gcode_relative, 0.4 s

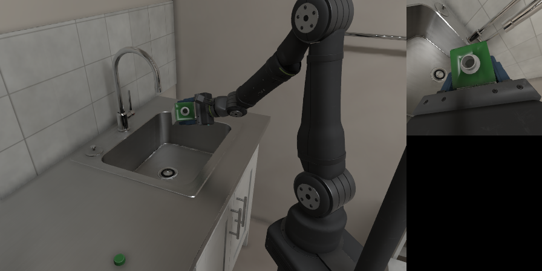R 528 224 307, 67 66 -33, 52 -11 84, 67. Camera -414 509 783, 80 -32 -50, -36 -93 0

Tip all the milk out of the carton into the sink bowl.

G91 G1 X19.0 Y-2.5 Z-8.2 A-10.0 B-24.0 C5.6 S56.8
